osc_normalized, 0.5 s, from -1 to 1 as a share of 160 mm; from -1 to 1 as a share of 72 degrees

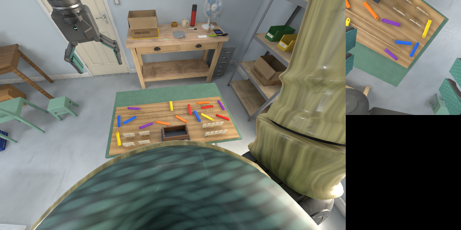R 535 126 611, 0 0 -100, -15 99 0, 112. Base. Head -15 57. Camera 118 -18 849, 53 -14 -83, -26 -97 0

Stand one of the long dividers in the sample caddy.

[0.045, -0.741, -0.577, -0.001, 0.002, 0.244, -1.00, 0.000, 0.000, 0.000, 0.000, 0.000]
